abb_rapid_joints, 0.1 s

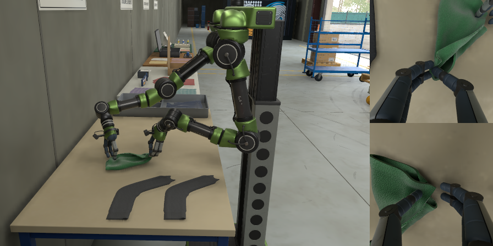R joints -18 46 34 43 -96 70, 624 48 846, -6 8 -100, 59 -80 -10, 35, tips 0 -27 146, 12 26 147, -12 26 146. L joints -15 -21 127 26 -61 128, 417 100 883, 31 0 -95, 51 -85 16, 0, tips 0 9 144, 12 -3 147, -12 -4 146. Torso joints 648. Base. Camera 251 1595 1556, 0 -95 -32, -100 -1 2
T_ROB_R: MoveAbsJ [-18.0,46.3,33.8,43.0,-95.6,70.1], vmax, fine, tool0;
T_ROB_R: g_MoveTo 35.3;
T_ROB_R: Set_thumb [0.0,-26.7,145.6];
T_ROB_R: Set_index [11.5,25.8,147.0];
T_ROB_R: Set_middle [-11.5,25.6,146.5];
T_ROB_L: MoveAbsJ [-14.9,-21.3,127.2,25.9,-60.9,127.9], vmax, fine, tool0;
T_ROB_L: g_MoveTo 0.0;
T_ROB_L: Set_thumb [0.0,8.8,143.9];
T_ROB_L: Set_index [11.5,-3.5,146.7];
T_ROB_L: Set_middle [-11.5,-3.6,146.0];
Set_torso [648.3];
Set_base [0.0,0.0,0.0];

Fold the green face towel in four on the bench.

T_ROB_R: MoveAbsJ [-18.0,47.0,31.3,42.9,-94.3,68.8], vmax, fine, tool0;
T_ROB_R: g_MoveTo 35.1;
T_ROB_R: Set_thumb [0.0,-27.0,145.3];
T_ROB_R: Set_index [11.5,26.0,146.5];
T_ROB_R: Set_middle [-11.5,25.7,146.3];
T_ROB_L: g_MoveTo 0.2;
T_ROB_L: Set_thumb [0.0,-16.8,128.8];
T_ROB_L: Set_index [11.5,18.9,133.5];
T_ROB_L: Set_middle [-11.5,16.5,134.7];
Set_base [0.0,-0.1,0.0];
